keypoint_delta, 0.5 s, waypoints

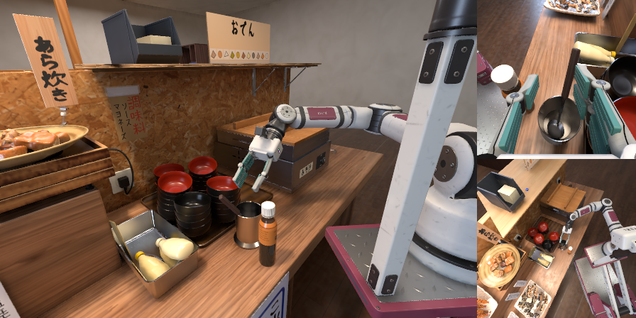R 16 287 539, -48 58 -65, -81 -2 58, 46. Camera 1219, -1 37 93, 100 4 0

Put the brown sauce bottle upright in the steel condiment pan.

R504479478637537522549540474
